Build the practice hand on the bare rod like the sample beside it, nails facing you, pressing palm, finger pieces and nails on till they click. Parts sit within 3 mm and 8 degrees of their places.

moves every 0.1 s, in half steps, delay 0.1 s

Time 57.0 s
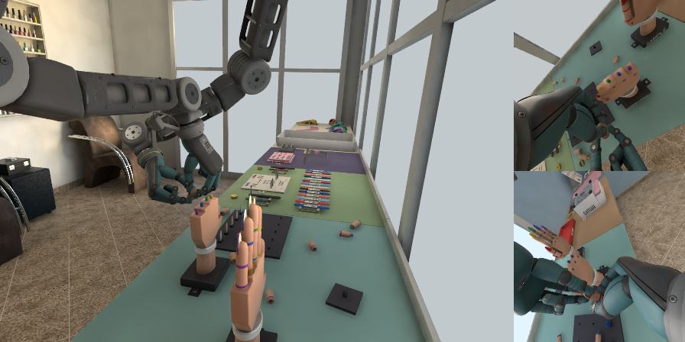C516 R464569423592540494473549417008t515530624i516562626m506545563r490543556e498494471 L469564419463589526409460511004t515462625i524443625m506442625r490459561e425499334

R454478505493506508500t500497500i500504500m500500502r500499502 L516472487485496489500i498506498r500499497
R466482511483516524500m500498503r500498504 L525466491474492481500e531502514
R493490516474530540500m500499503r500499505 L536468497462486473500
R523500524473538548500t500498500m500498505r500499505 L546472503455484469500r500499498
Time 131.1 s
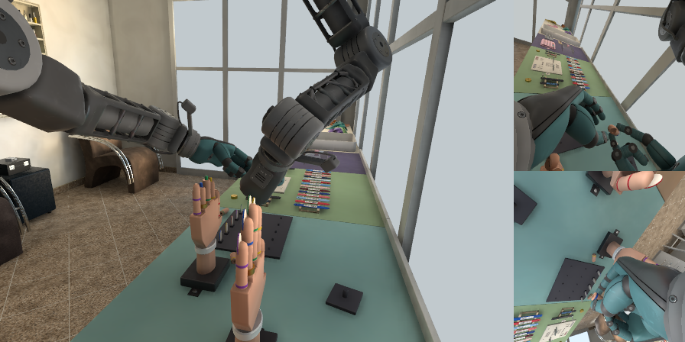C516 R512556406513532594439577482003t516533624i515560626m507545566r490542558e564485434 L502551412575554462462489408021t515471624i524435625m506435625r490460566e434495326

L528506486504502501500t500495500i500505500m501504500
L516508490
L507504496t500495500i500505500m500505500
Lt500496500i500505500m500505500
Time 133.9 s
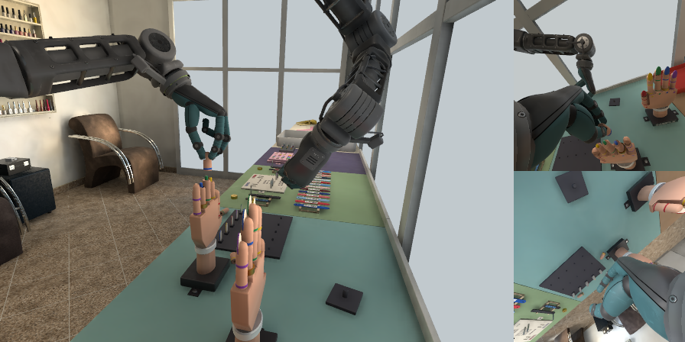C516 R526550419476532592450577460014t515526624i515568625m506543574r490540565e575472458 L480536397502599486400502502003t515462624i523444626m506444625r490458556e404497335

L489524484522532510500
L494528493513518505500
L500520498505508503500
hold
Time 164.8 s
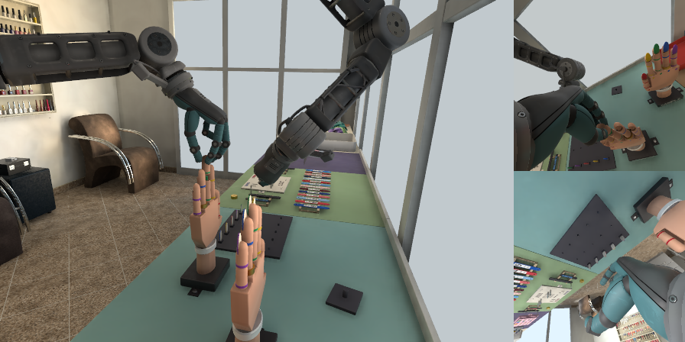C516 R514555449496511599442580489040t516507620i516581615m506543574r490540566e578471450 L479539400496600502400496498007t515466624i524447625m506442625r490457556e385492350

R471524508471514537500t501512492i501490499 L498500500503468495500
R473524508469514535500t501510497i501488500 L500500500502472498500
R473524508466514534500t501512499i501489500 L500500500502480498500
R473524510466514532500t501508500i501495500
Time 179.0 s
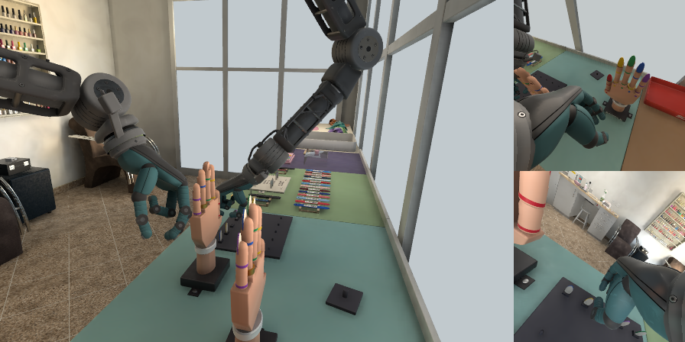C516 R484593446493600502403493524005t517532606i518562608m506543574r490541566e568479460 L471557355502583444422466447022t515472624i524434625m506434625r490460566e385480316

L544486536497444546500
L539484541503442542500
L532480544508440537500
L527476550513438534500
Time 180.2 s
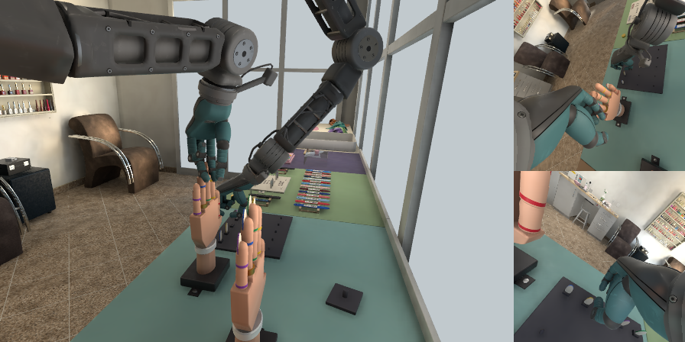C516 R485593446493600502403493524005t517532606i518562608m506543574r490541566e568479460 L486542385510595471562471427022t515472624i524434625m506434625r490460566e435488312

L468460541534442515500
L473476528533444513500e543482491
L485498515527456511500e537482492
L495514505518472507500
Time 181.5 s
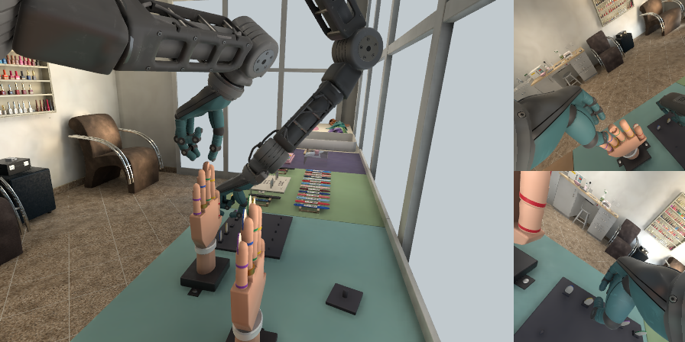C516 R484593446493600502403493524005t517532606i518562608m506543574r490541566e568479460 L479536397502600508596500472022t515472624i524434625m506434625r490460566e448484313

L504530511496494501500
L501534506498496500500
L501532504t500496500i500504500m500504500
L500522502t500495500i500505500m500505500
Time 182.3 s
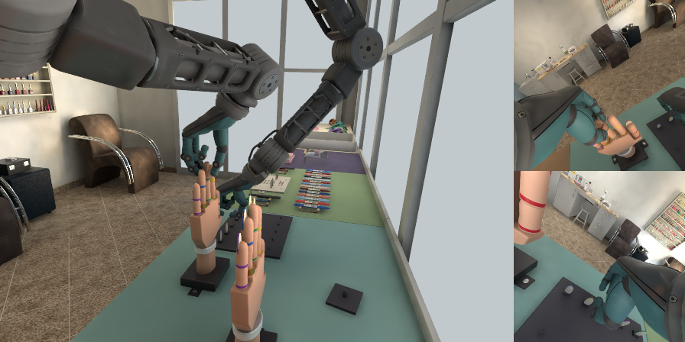C516 R484593446493600502403493524005t517532606i518562608m506543574r490541566e568479460 L480545400501600505598500478013t515467625i524439626m506439626r490460566e452486318

Lt501490496i499504498m500505497r500500499
Lt503478491i498509495m500509494r500500497
L500498500t504469486i497515494m499514493
L498494502t503471487m499514493r500500497
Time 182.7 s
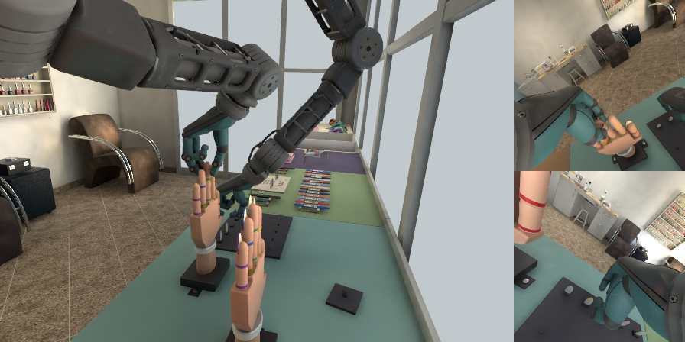C516 R485593446493600502403493524005t517532606i518562608m506543574r490541566e568479460 L480545400501600505598500478009t515465624i524441625m506441625r490460564e452486318

L500490502r500500497
L501488504i496515494
L503484504i496516493r500500497
L502482502
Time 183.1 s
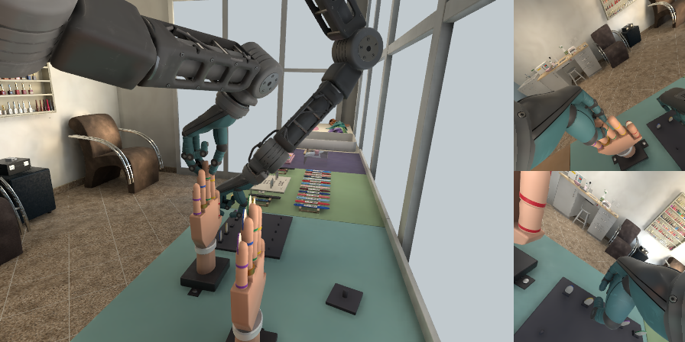C516 R484593446493600502403493524005t517532606i518562608m506543574r490541566e568479460 L480544400501600504598500478008t515463623i524441626m505441625r490460561e452486318

L500482500t503474488r500499497
L500488498
L498488498
L498484498r500499498
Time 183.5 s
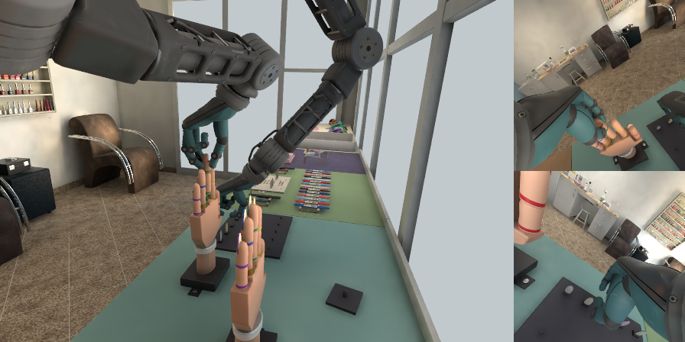C516 R485593446493600502403493524005t517532606i518562608m506543574r490541566e568479460 L480541400501600505598500478007t515464623i523441625m505441625r490459558e452485317

L498482498
L498480498
Lr500499499
L500496500
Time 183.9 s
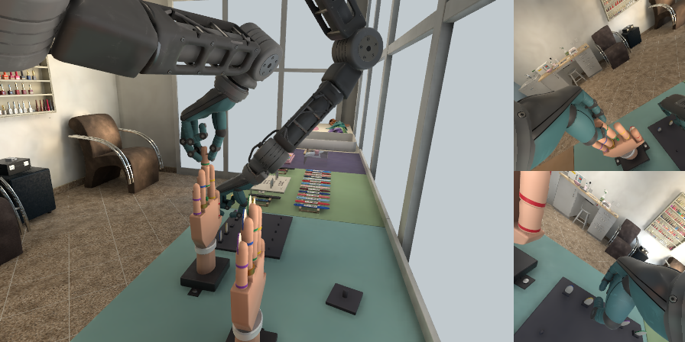C516 R485593446493600502403493524005t517532606i518562608m506543574r490541566e568479460 L480537400501600505598500478007t515464623i523441625m505441625r490458556e452485316

hold
hold
L488498502500520500500
L477496505500540500500t503476490i498515494
L473496506500552502500t502477490i498514494m501513494e423516483
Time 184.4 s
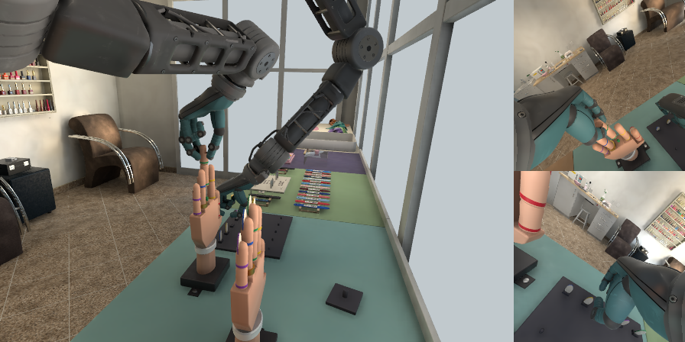C516 R485593446493600502403493524005t517532606i518562608m506543574r490541566e568479460 L478536400502600505595500468007t515464623i524441625m505441625r490457556e450485315

L479498506500560500500t502478491m501512494e415516485
L487498505500566500500i497513495e411510486
L492498502500570500500t503478491i497512495
L496500501500574500500
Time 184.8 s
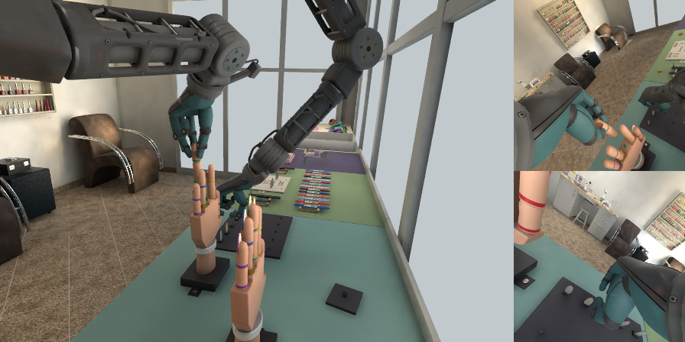C516 R484593446493600502403492524005t517532606i518562608m506543574r490541566e568479460 L474536401503600503570500429008t514464623i525442625m507441625r490457556e433488312

L498500502500578500500t503479492m499512494
L498500502500582500500i496511496e399500513
L498500502500584500500t504479492
L498500500500586500500
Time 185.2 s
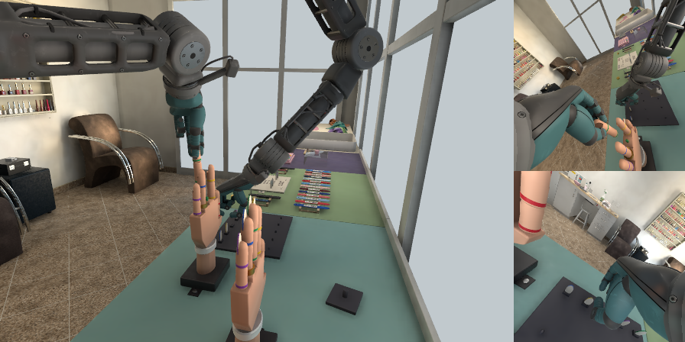C516 R485593446493600502403493524005t517532606i518562608m506543574r490541566e568479460 L474536402504600501517500402008t514464624i524442625m507441625r490457556e412488312

L500500500500586498500e400496549
L500500502500588498500
L499500504500588500500
L500500502498586500500
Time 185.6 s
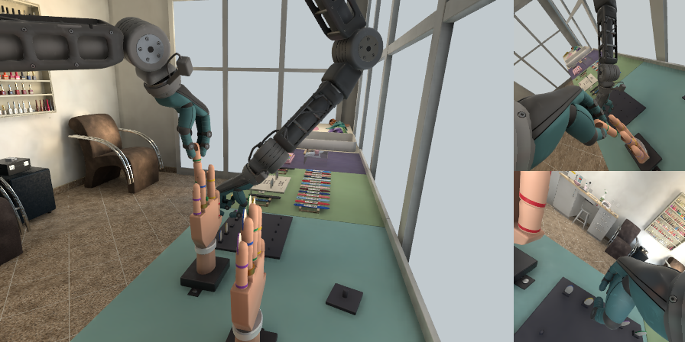C516 R484593446493600502403492524005t517532606i518562608m506543574r490541566e568479460 L474536402504600499453501412008t514464624i524441625m506441625r490457556e391487322

L500500500498586500500e425492610
L500500502498584500500
L498500502498580500500
L500500502498578498500
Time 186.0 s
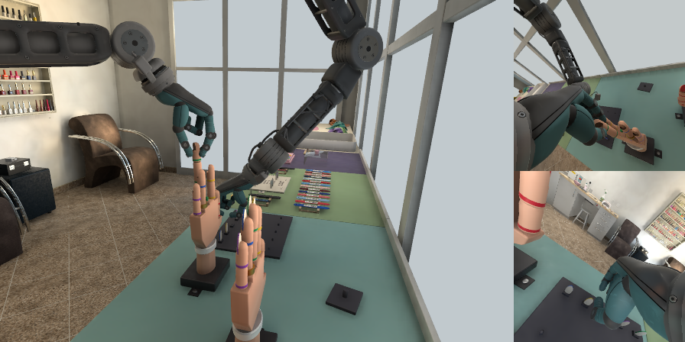C516 R484593446493600502403492524005t517532606i518562608m506543574r490541566e568479460 L474536402501600497410500456008t514464624i524441625m506441625r490457556e375486344

L500500502498574500500
L502502502498568500500
L504502499496562501500
L506502499498556500500
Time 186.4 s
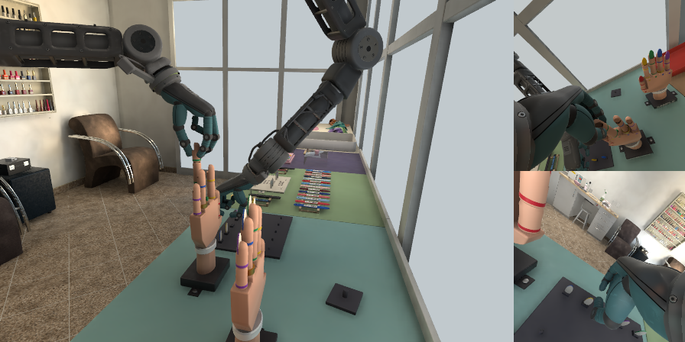C516 R485593446493600502403493524005t517532606i518562608m506543574r490541566e568479460 L474536402500600496400500508008t514464624i524441625m506441625r490457556e370482367

L510502498498548500500
L516510497498528502500
L520518496
L518518496
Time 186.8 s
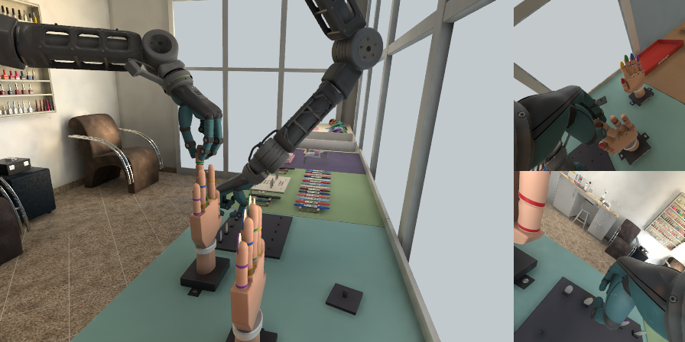C516 R485593447493600502403493524005t517532606i518562608m506543574r490541566e568479460 L476537401497600496407499536008t514464624i524441625m506441625r490457556e373481381

L512516498
L508514498
L506512499
hold
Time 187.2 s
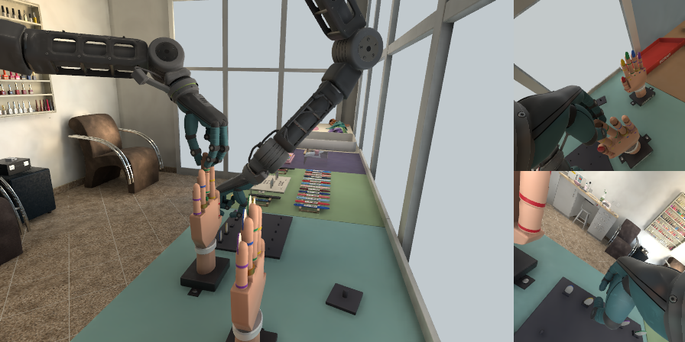C516 R485593446493600502403493524005t517532606i518562608m506543574r490541566e568479460 L479541401497600496407499536008t514464624i524441625m506441625r490457556e376483381

hold
hold
L500502498504498499500
L500502498508496498500
L499502496510494498500
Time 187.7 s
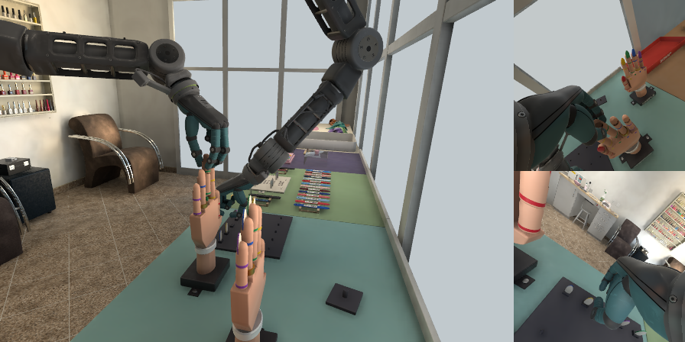C516 R485593446493600502403493524005t517532606i518562608m506543574r490541566e568479460 L479542401498600497406499535008t514464624i524441625m506441625r490457556e376483381

L500502498508494500500
L500504498506496501500t505479492i498512495
L500506500
L500508500500500500500
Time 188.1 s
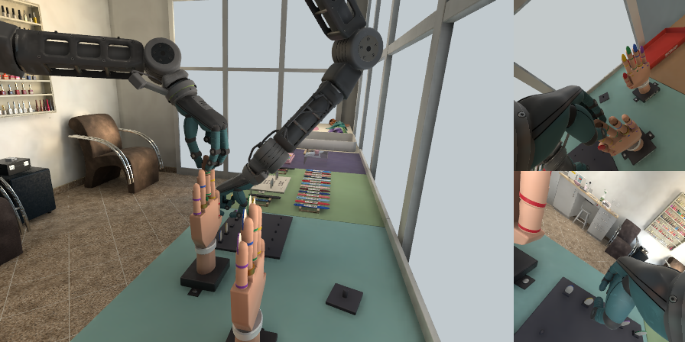C516 R485593446493600502403493524005t517532606i518562608m506543574r490541566e568479460 L479542401498600503405497532008t514464624i524441625m506441625r490457556e375483377

L500510500
hold
hold
L498502500
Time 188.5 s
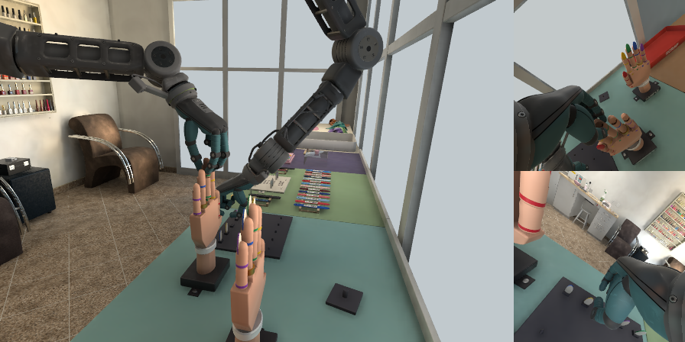C516 R485593446493600502403493524005t517532606i518562608m506543574r490541566e568479460 L479543400498600503405497532008t516465624i524442625m506442625r490457556e375484377

hold
Lt503477491i497513495m499512494
L498506500498500500500t503476490i497514495m499513494
L498510500496500501500t503475490
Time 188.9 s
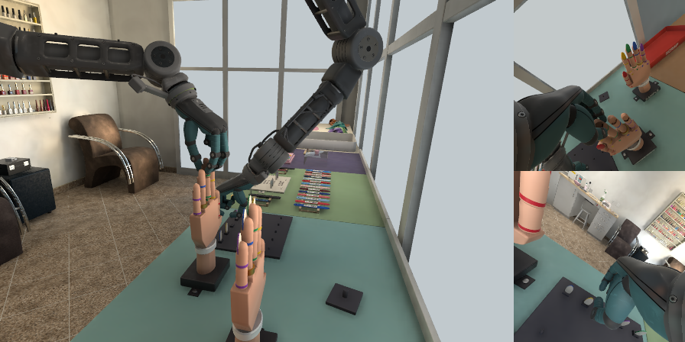C516 R485593446493600502403493524005t517532606i518562608m506543574r490541566e568479460 L479543401498600503405497532008t516465624i524442625m506441625r490457556e375484377

L496514501
L494520499
L491526498
L491528498
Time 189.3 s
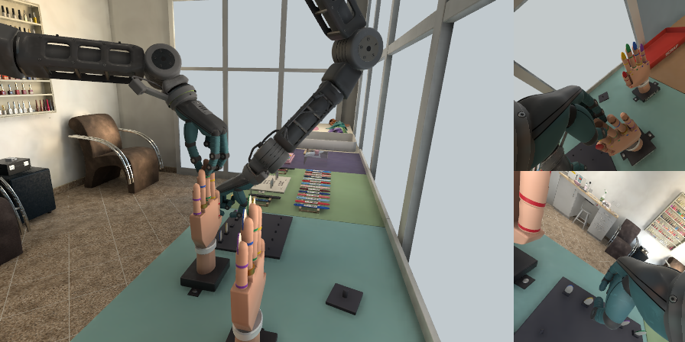C516 R485593446493600502403493524005t517532606i518562608m506543574r490541566e568479460 L479545401498600501405498532007t515464624i525442625m506442625r490457556e375484377

L493526497t503474489i497513495m499512494
L493518497
L496510501
L498504502
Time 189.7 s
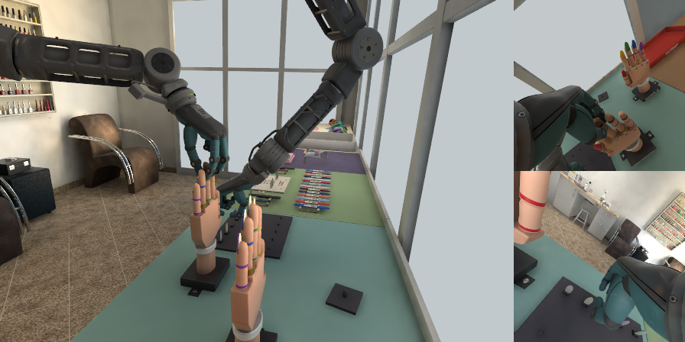C516 R485593446493600502403493524005t517532606i518562608m506543574r490541566e568479460 L479546400499600501405499532007t515464624i525442625m505442625r490457556e375484377

L500502502
hold
hold
R500514498 Lt502487495i498506497m500506497
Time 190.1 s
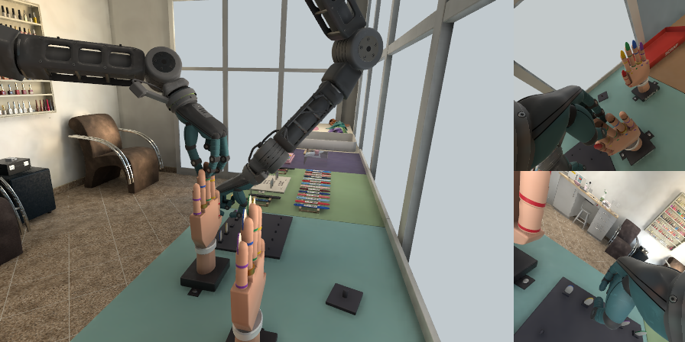C516 R484593446493600502403493524005t517532606i518562608m506543574r490541566e568479460 L479546401498600501405498532007t515464624i525442625m505442625r490457556e376484377

R497528496500502500500 L500502502t500500499i500501500m500501500
R495532495 Lt500502500i500498500m500498500
R498528498t500505500i500495500 L498496500t500504500i500496500m500496500
R500518500 L498472500t500506501i500493500m500493500r500501502
